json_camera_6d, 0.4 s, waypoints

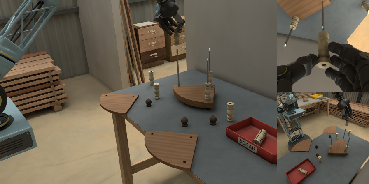R 195 -332 1502, 43 62 66, -68 -26 69, 23, tips 0 -22 176, 30 18 177, 0 24 179, -30 17 177. Base. Camera 684, -10 -91 -39
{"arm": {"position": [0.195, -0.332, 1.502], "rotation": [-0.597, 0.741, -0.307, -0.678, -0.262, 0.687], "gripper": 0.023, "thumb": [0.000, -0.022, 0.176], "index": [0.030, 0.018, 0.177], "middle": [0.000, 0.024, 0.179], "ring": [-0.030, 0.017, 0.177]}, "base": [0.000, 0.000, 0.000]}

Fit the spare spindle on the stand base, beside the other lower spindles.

{"arm": {"position": [0.196, -0.325, 1.505], "rotation": [-0.596, 0.742, -0.307, -0.678, -0.261, 0.687], "gripper": 0.009, "thumb": [0.000, -0.017, 0.173], "index": [0.030, 0.018, 0.177], "middle": [0.000, 0.016, 0.176], "ring": [-0.030, 0.017, 0.177]}, "base": [0.000, 0.000, 0.000]}
